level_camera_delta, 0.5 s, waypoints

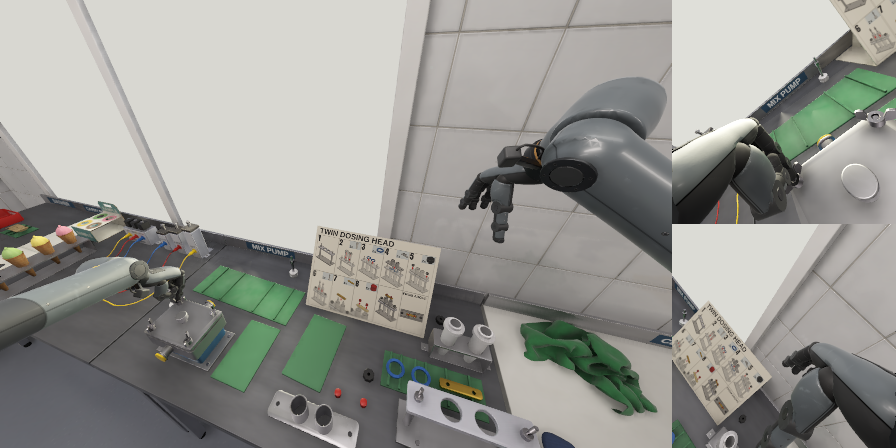R 293 237 381, 0 100 0, 4 0 100, 96, tips 17 -13 122, 29 106 123, 6 107 125, -18 107 121. L -498 580 469, -2 100 0, -30 -1 -95, 0, tips 23 -43 81, 23 -38 120, 6 -44 75, -13 -40 67. Base. Camera 719, 0 55 84, 100 0 0

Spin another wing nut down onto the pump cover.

R502500499500500500500 L483501474500500499500t501500500i500495502m500500500r500500500 B500500498
